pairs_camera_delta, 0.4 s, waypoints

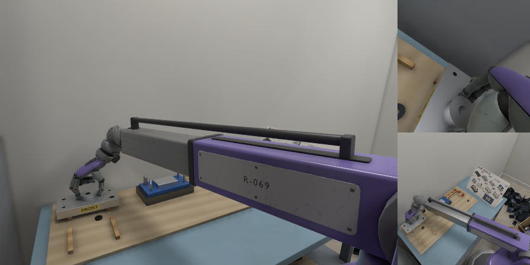R -393 219 784, -4 97 22, -92 5 -38, 48, tips 15 14 122, 24 78 123, 6 76 123, -9 31 78, -18 32 70. Base. Camera 473, 4 -97 -23

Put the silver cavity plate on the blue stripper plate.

position x=+0 y=+0 z=+0 grip=-7 thumb thumb_x=+0 thumb_y=+6 thumb_z=+0 index index_x=+0 index_y=-1 index_z=+0 middle middle_x=+0 middle_y=+0 middle_z=+0 ring ring_x=+0 ring_y=+1 ring_z=+0 little little_x=+0 little_y=+0 little_z=+0 | base forward=+0 left=+0 turn_left=+0.0
